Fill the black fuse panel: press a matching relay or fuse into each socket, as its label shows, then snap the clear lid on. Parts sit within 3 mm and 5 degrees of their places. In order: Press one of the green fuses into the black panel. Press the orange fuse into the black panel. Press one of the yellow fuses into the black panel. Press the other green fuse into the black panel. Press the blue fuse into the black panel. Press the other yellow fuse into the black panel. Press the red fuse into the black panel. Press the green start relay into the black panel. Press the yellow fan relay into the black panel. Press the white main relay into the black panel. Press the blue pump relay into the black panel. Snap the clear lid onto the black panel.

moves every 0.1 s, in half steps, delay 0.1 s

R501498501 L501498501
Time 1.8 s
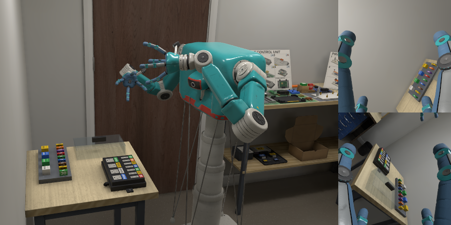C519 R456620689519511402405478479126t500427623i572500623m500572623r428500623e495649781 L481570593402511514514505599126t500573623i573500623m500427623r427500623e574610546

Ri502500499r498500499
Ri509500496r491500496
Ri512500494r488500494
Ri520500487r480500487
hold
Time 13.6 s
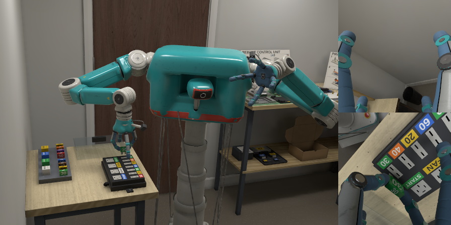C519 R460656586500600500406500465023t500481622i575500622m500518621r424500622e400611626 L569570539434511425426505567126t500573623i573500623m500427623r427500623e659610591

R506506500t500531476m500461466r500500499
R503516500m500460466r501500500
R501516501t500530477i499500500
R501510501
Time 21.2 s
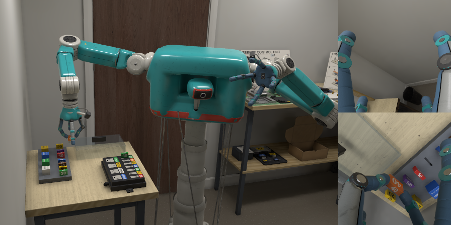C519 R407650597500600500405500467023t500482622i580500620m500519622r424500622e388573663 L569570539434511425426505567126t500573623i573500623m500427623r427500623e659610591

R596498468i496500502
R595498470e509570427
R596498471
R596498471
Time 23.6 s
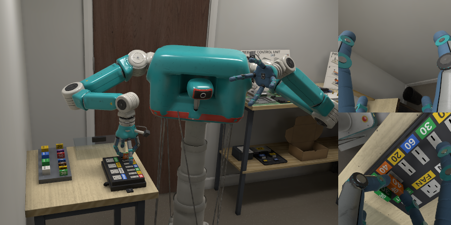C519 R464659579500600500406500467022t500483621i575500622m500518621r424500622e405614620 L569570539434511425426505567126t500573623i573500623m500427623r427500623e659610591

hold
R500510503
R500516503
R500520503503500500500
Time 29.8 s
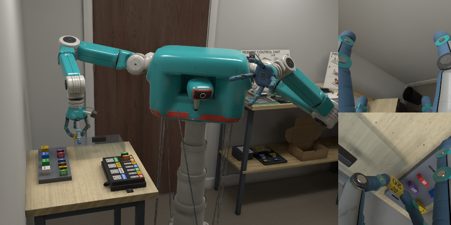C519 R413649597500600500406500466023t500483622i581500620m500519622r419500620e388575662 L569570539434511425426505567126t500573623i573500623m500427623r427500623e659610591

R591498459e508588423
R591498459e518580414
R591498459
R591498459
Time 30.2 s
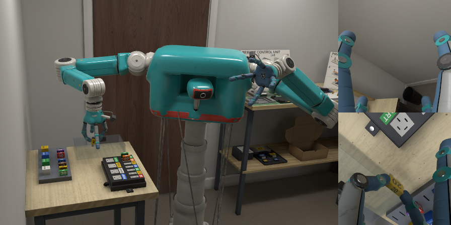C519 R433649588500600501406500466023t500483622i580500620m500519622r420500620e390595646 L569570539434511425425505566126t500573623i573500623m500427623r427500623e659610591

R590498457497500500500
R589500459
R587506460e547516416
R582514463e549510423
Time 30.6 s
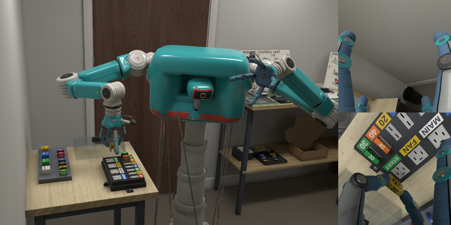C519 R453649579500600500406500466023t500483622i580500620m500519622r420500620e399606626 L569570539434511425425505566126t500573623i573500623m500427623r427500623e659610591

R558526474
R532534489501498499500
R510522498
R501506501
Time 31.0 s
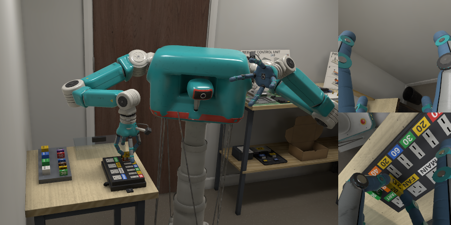C519 R466655573500600500406500466023t500483622i580500620m500519622r420500620e407610614 L569570539434511425425505567126t500573623i573500623m500427623r427500623e659610591

hold
hold
R501502501t500524484i505500497m500466475
R501508501501500501500t500531476m500458463
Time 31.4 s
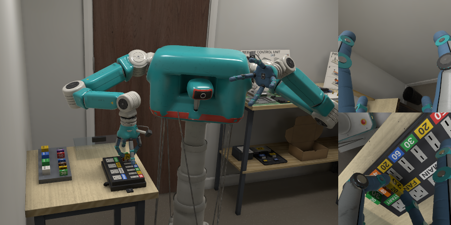C519 R466656573500600500406500466023t500483622i580500620m500519622r420500620e407611615 L569570539434511425426505567126t500573623i573500623m500427623r427500623e659610591

R501510501m500458462r501500500
R501508501i502500499
R500508503r502500501
R499508501r503500501
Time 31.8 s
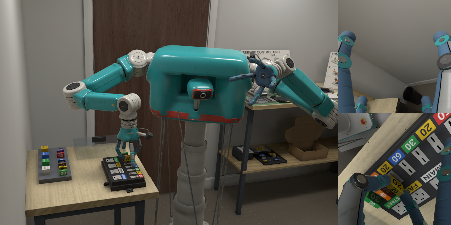C519 R467658573500600501406500466022t500484621i585500618m500519622r421500620e408612614 L569570539434511425426505567126t500573623i573500623m500427623r427500623e659610591

hold
hold
hold
R500510503
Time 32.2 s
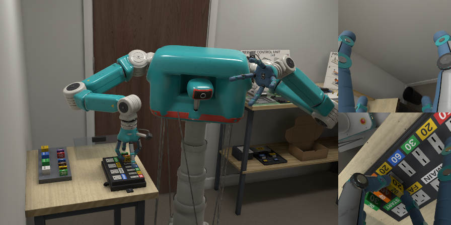C519 R466659573500600501406500466022t500484621i585500618m500519622r424500621e408612615 L569570539434511425426505567126t500573623i573500623m500427623r427500623e659610591

R500516503
R500520503
R500524503
R499528501
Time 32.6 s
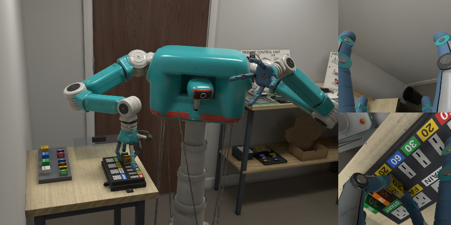C519 R467660573499600500406500466022t500484621i585500618m500519622r424500621e408613615 L570570539434511425426505567126t500573623i573500623m500427623r427500623e659610591

R499532501
R499524501
R499522501
hold
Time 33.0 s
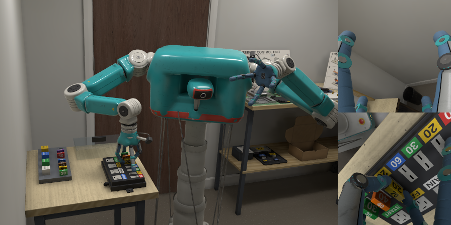C519 R467663573499600500406500466021t500484621i585500618m500519621r424500621e409614615 L570570540434510425426505567126t500573623i573500623m500427623r427500623e659610591

hold
R499506501
R499494501t500523485m500464475r501500500
R499494501t500509496m500486494r501500500
R500494503t500500499m500501500r499500500
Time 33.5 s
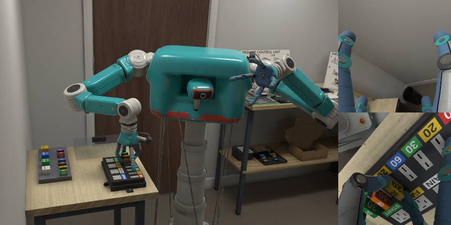C519 R466662573499600501406500466022t500483621i585500618m500519622r425500621e409614615 L569570539434511426426505567126t500573623i573500623m500427623r427500623e659610591

R500494503t500499499m500502500r499500500
R499490501t500501499m500499499
R494468497t500500499m500499499
R484446494t500499500m500501500
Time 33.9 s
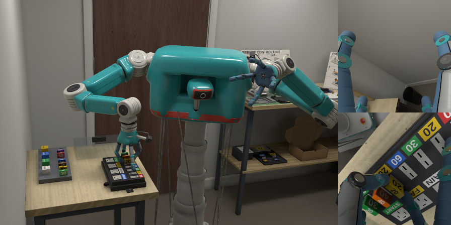C519 R466661573500600501406500466027t500481621i585500618m500522622r424500621e408613615 L569570539434511425426505567126t500573623i573500623m500427623r427500623e659610591

R454448485504500501500m500502500
R425462475506500503500t500496501i506500496m500503500r490500495
R409480469506502503500t500495502i508500494m500503501r488500493
R405492468509500502500t500495502i508500494r489500493
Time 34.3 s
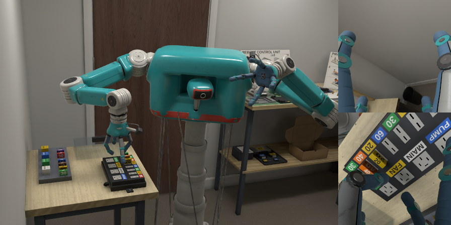C519 R455651568499600504406500466031t500479621i587500616m500523622r419500619e405607616 L569570539434511425426505567126t500573623i573500623m500427623r427500623e659610591

R405496468509500502500m500502501r490500493
R406496466507500504500i504500496r491500494
R406498466506500503500t500499500i503500497r493500495
R405498468507500504500i503500497
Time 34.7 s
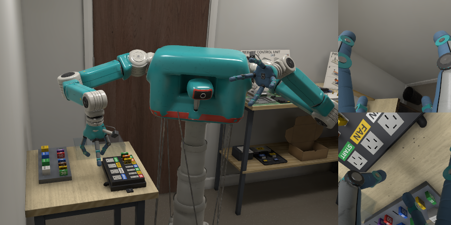C519 R434651561497599510406500466036t500475623i593500611m500525623r406500611e401602619 L569570539434511425426505567126t500573623i573500623m500427623r427500623e659610591

R406500466507500504500
R411504468507500504500r499500499
R426512474506500503500
R445518483506500503500
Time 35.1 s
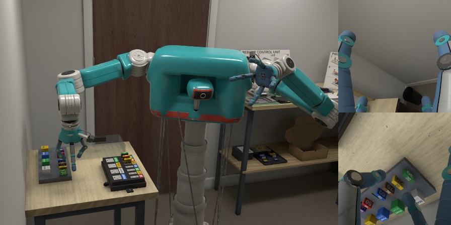C519 R414652554495599516406501466037t500475623i593500611m500525623r404500609e402599617 L569570539434511425426505567126t500573623i573500623m500427623r427500623e659610591

R473512491503500503500
hold
hold
hold
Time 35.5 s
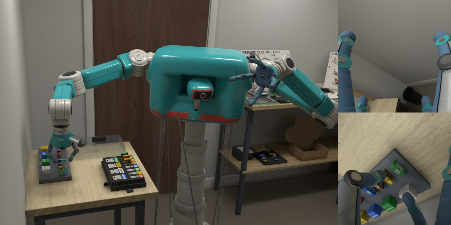C519 R409655552494598518406500466037t500475623i593500611m500525623r404500609e404600614 L569570539434511425426505567126t500573623i573500623m500427623r427500623e659610591

R500514503
R500530503
R501538501e506512497
R501536501
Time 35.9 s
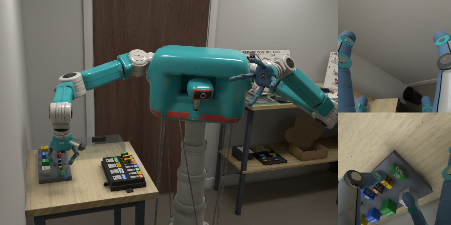C519 R409659552494598518406500466037t500475623i593500611m500525623r404500609e404601615 L569570539434511425426505567126t500573623i573500623m500427623r427500623e659610591

R501526501500498500500
R500520503t500504500m500496500
R500510500t500509500m500491500
Rt500505498i503500498m500492497r501500501
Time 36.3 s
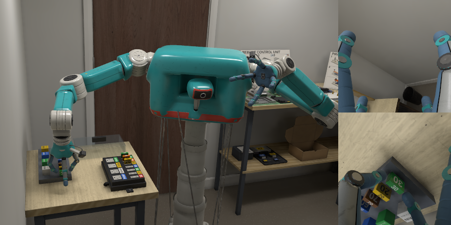C519 R409665552494598518406500466036t500475623i593500611m500525623r404500609e405603614 L569570539434511425426505567126t500573623i573500623m500427623r427500623e659610591

R501498501t500502500i503500497m500497500r500500499
Rt500505498m500493497r501500500
Rt500512495i498500501m500485493r504500503
Rt500518491i495500504m500476486
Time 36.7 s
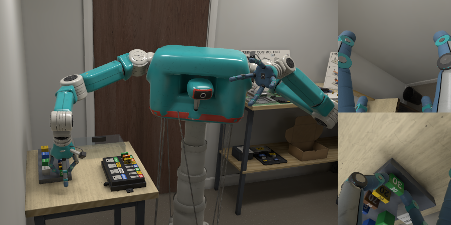C519 R409665552494598518406500466025t500481623i595500609m500519623r405500609e405604614 L569570539434511425426505567126t500573623i573500623m500427623r427500623e659610591

R500492503i495500504m500475486r504500504
R500468503i495500504r505500504
R506444503i495500504r505500504
R527428503i494500504m500476487r505500504
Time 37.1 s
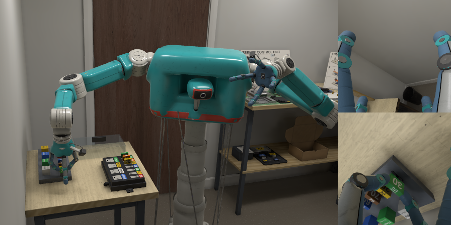C519 R409661552494598518406500466023t500482622i590500614m500518622r410500614e405603614 L569570539434511425426505567126t500573623i573500623m500427623r427500623e659610591

R553430507i494500504r506500504
R576450512i494500503r506500504
R588474513i494500503r505500503e506490487
R597490512i494500503r505500503e510488482
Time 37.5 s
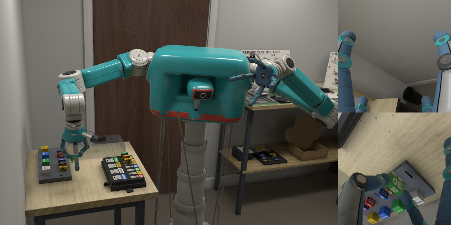C519 R422650554493598518406500466023t500482622i582500618m500518622r416500618e404599614 L569570539434511425426505567126t500573623i573500623m500427623r427500623e659610591

R598496514e517494475
R601498513i496500502e523492469
R598498514e525498469
R598498514e531510469
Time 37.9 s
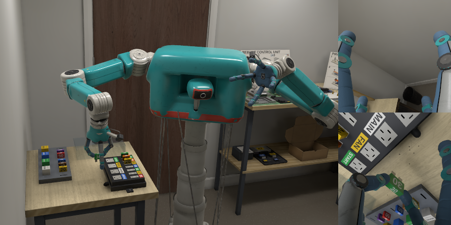C519 R443649556493598518406500466023t500482622i577500621m500518622r420500620e407596609 L569570539434511425426505567126t500573623i573500623m500427623r427500623e659610591

R598500514e535502464
R596506514e536494463
R588514513
R560526508
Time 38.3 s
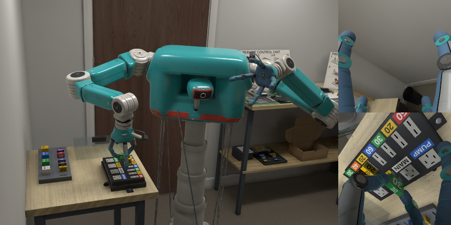C519 R464650559493598518406500466023t500482622i576500621m500518622r420500620e415596601 L569570539434511425426505567126t500573623i573500623m500427623r427500623e659610591

R531532504
R511522502
R503506503
R500498503
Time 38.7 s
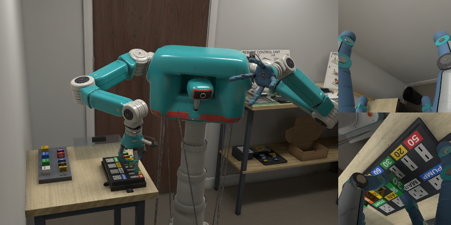C519 R471656560494598518406500466023t500482622i576500621m500518622r420500620e420600598 L569570539434511425426505567126t500573623i573500623m500427623r427500623e659610591

hold
Rt500520488m500472482
R501502501t500529478i501500500m500461467
R501508501t500532475i500500501m500458462
R501510501t500531476m500458461
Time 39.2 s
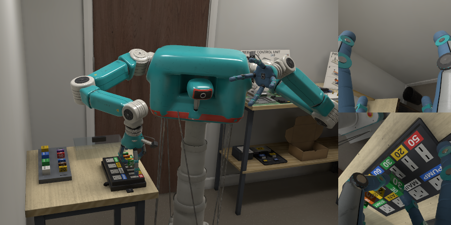C519 R471656560494598518406500466022t500483622i577500621m500518622r420500620e420601598 L569570539434511425426505567126t500573623i573500623m500427623r427500623e659610591

R501508501
R501508501t500530477i501500499
R499506501
R500504503
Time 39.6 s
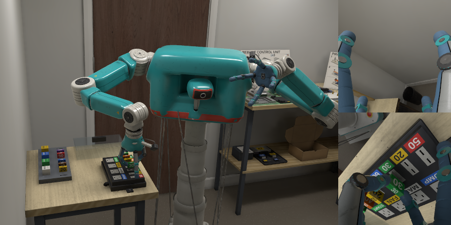C519 R471658560494598518406500466022t500483621i577500622m500519622r420500620e420602598 L569570539434511425426505567126t500573623i573500623m500427623r427500623e659610591

Ri499500500
R501502501
hold
hold
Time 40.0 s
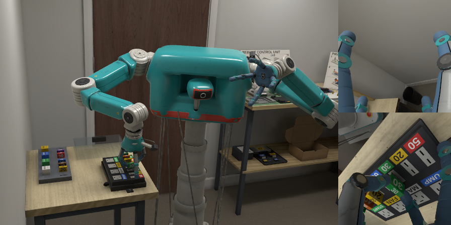C519 R471659560494598518406500466022t500483621i576500621m500519622r420500620e420602598 L569570539434511425426505567126t500573623i573500623m500427623r427500623e659610591

R500508503
R499516504
R499522504
R499522504
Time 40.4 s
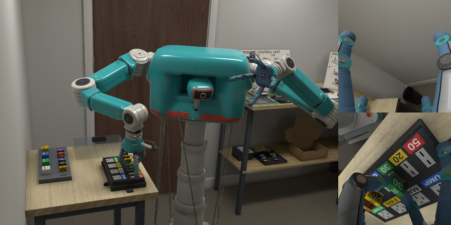C519 R471660560494598518406500466022t500484621i576500621m500519622r420500620e420603599 L569570539434511425426505567126t500573623i573500623m500427623r427500623e659610591

R499528507
R497532506
R497528506
hold
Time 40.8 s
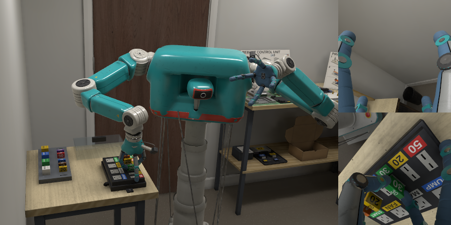C519 R471662560494598517406500466021t500484621i579500620m500519622r420500620e420604599 L570570539434511425426505567126t500573623i573500623m500427623r427500623e659610591

hold
hold
R497510506
R497500506t500524484m500464474
R499498504t500509496i499500501m500486494
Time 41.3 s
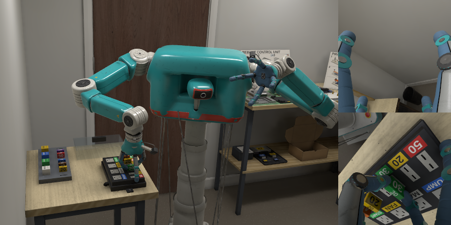C519 R471662560494598517406500466021t500484621i579500620m500519622r420500620e420604599 L570570539434511425426505567126t500573623i573500623m500427623r427500623e659610591

Rt500499500i499500500m500500501
R499498504t500498500i499500500m500501500
R499494504t500501499i499500500m500499499
R493470505t500500499m500500499
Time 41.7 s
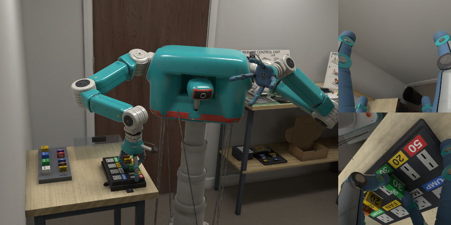C519 R471662560494598518406500466025t500481622i580500620m500520623r420500620e420604599 L569570539434511425426505567126t500573623i573500623m500427623r427500623e659610591

R483446506t500498499m500502499
R455446511
R426460516497502500500t500497501i506500497m500503501r493500495
R407478519t500497502i509500495m500503501r490500494
